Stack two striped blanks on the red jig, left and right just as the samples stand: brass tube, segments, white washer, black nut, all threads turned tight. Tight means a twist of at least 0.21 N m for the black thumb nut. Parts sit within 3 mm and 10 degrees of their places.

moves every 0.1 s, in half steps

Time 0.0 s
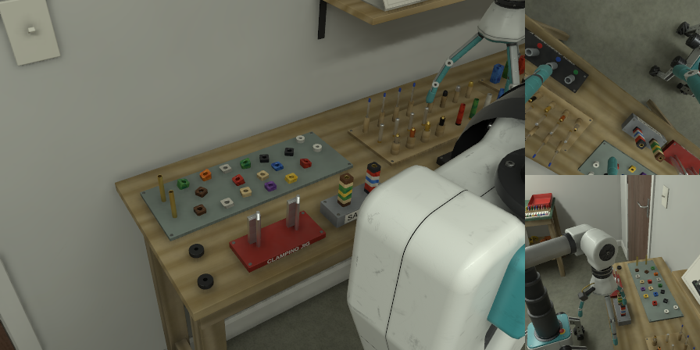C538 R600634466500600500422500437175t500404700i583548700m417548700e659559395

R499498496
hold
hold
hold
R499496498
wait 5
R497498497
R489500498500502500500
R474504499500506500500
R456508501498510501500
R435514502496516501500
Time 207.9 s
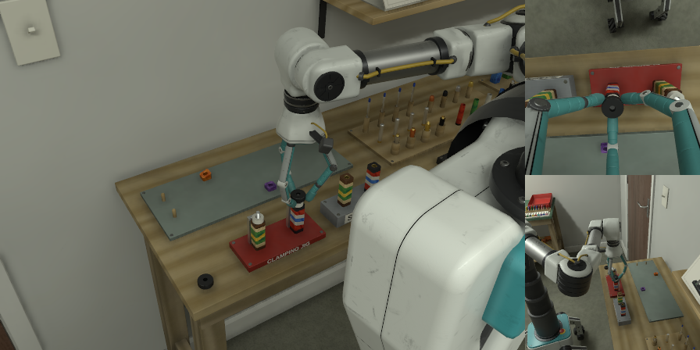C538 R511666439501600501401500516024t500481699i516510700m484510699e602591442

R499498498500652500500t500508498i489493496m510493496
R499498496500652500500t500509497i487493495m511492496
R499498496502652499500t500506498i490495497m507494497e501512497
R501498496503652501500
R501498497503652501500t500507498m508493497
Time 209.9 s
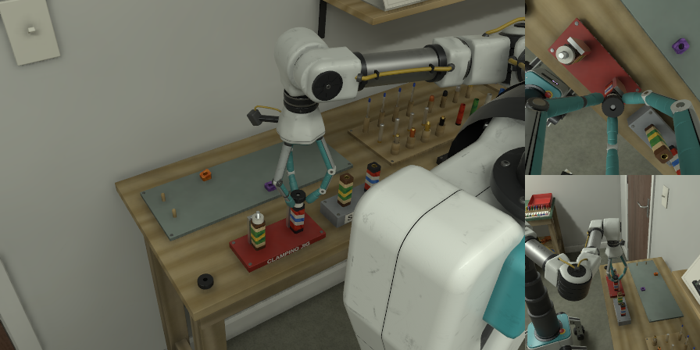C538 R511667439501600500559499581028t500480699i518511700m483510699e601596441

R499498498500342500500t500498500i502500500m498501500
R499498498500338500500t500497500i502501500m497501500
R499498498499338498500t500497500i503501500m497502500e506480504
R499496498499338498500i503501499
R499498498499338498500t500499500
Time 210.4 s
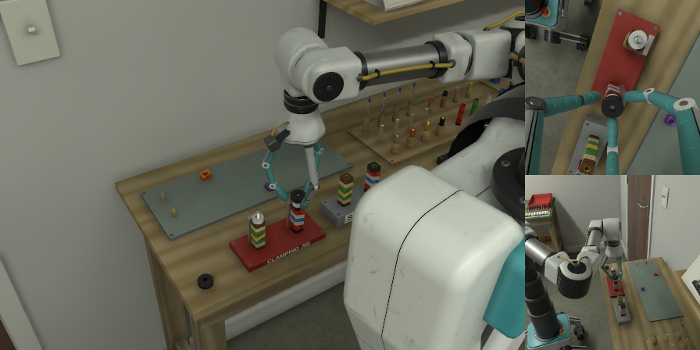C538 R511667439501600501454499589036t500476699i521512700m479512699e601593442

R501496496497338499500
R501498496497336499500
R501496496497336499500e505484502
R499498496500336500500
R499498498500338500500i499500500
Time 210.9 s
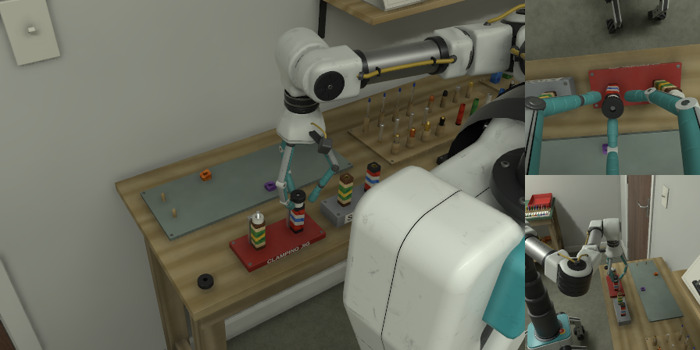C538 R511667439500600501400500497036t500476699i522513699m479512699e602590442

R499498498500338500500
R501498497499338498500e501484502
R499498498499338498500
R499496498499336498500
R499498496500336500500
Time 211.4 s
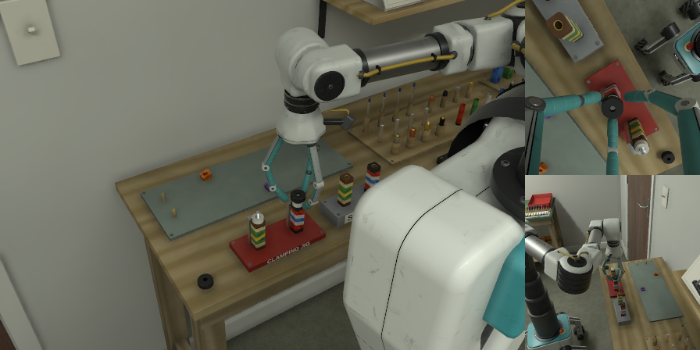C538 R511667439501600500459501409036t500476699i521513699m479512699e601588443

R499496496498336501500
R499498496500338500500e507482502
R501498497499338498500
R501498497499338498500
R499498498499338498500
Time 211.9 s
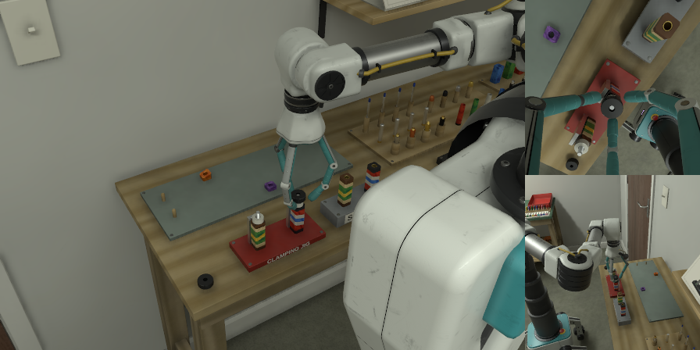C538 R511667439501600500564500423036t500476699i521513699m479512699e601585443

R499498496498336501500
R499498496498336501500
R499496496500364500500
R499496498500412500500
hold
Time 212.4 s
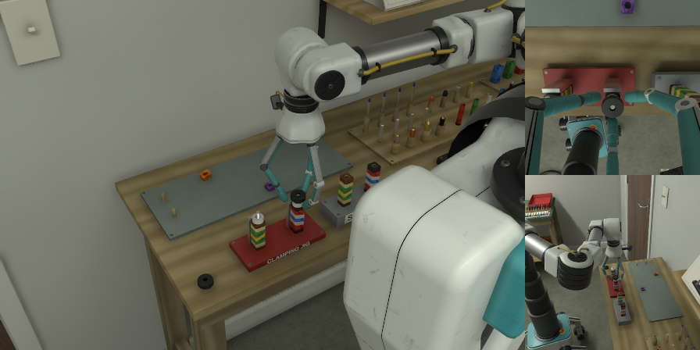C538 R511667439501600500600499504036t500476699i521513699m479512699e601584443

hold
hold
hold
Rt500502500i498499500m502499500
Rt500505500i496497500m504497500
hold
